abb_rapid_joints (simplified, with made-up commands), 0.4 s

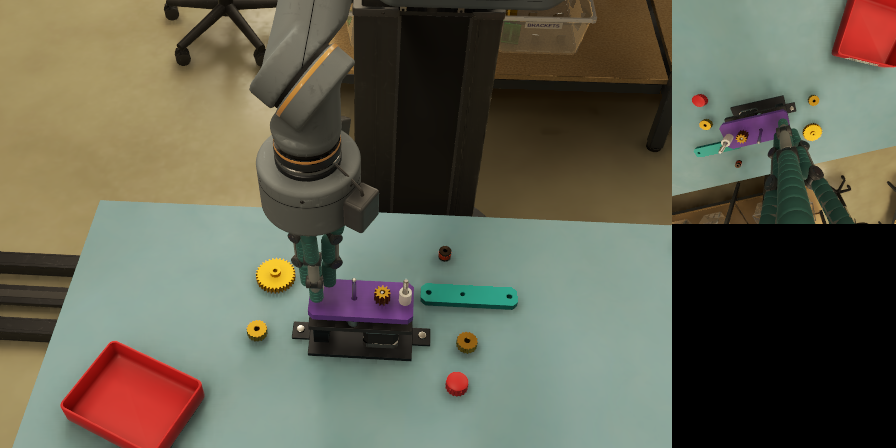R joints 18 -7 40 95 -14 52 -56, 600 -127 105, -1 0 -100, 50 -86 -1, 13. Torso joints 817. Base. Camera 1155 -46 857, -65 -7 -76, -8 100 -2
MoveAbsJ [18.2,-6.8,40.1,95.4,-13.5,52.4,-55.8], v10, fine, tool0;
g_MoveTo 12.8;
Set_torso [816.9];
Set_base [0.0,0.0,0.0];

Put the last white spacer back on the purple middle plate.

MoveAbsJ [18.2,-6.7,42.0,95.8,-12.6,49.6,-55.1], v40, fine, tool0;
g_MoveTo 9.3;
